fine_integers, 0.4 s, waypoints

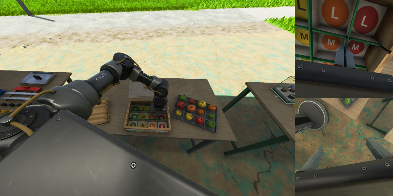R 461 -370 549, 0 0 -100, 91 -42 0, 110. L 472 122 44, 0 -1 -100, 40 -92 1, 2. Base. Head 26 52. Camera 118 33 719, 55 27 -79, 44 -90 0
46064,-37008,54912,26426,16962,-3,11000,47221,12194,4411,30708,6370,-7,239,0,0,0,4573,9075

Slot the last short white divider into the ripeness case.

46078,-37022,54899,26427,16963,-7,11000,47217,12204,4117,30791,6380,-43,2641,0,0,0,4572,9075
